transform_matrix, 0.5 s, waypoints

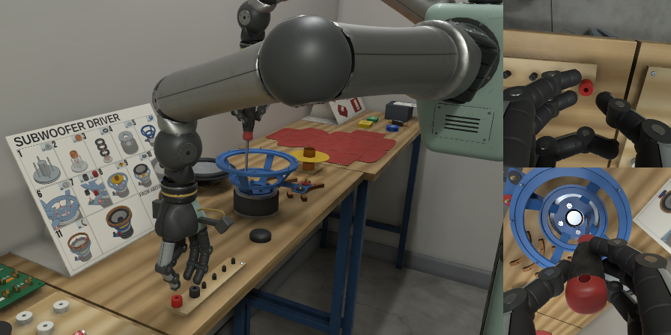R 542 23 1114, 5 -6 -100, 79 62 1, 26, tips 0 -23 145, 23 11 148, 0 21 145, -23 10 148. L 431 465 922, -1 0 -100, 1 100 0, 18, tips 0 18 145, 23 -15 147, 0 -17 146, -23 20 108. Base. Camera -15 1076 1380, 43 -84 -32, -88 -47 3
right matrix: -0.614 0.787 0.054 0.542 0.785 0.617 -0.058 0.023 -0.079 0.007 -0.997 1.114; gripper: 0.026; thumb: 0.000 -0.023 0.145; index: 0.023 0.011 0.148; middle: 0.000 0.021 0.145; ring: -0.023 0.010 0.148
left matrix: -1.000 0.012 -0.012 0.431 0.012 1.000 0.004 0.465 0.012 0.004 -1.000 0.922; gripper: 0.018; thumb: 0.000 0.018 0.145; index: 0.023 -0.015 0.147; middle: 0.000 -0.017 0.146; ring: -0.023 0.020 0.108
base: 0.000 0.000 0.000

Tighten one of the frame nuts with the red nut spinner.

right matrix: -0.189 0.982 0.016 0.542 0.979 0.189 -0.079 0.024 -0.080 0.001 -0.997 1.118; gripper: 0.011; thumb: 0.000 -0.011 0.141; middle: 0.000 0.002 0.138; ring: -0.023 0.009 0.147
left matrix: -1.000 0.012 -0.013 0.431 0.012 1.000 0.004 0.465 0.013 0.004 -1.000 0.922; index: 0.023 -0.014 0.147; middle: 0.000 -0.018 0.146
